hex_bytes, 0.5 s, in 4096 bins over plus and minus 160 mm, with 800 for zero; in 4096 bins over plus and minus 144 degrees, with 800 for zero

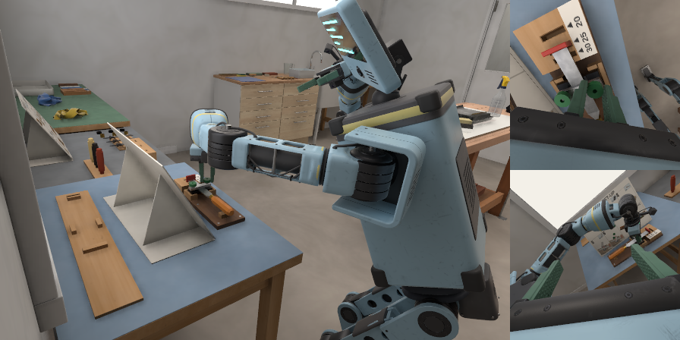R 191 149 1086, -80 37 -47, -35 34 87, 110. L -138 495 1064, 0 100 0, 100 0 3, 25. Base. Camera 567, 3 39 92, 100 -7 0

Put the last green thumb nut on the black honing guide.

8008008008008008000007FE804802802805B4FFFF800800800
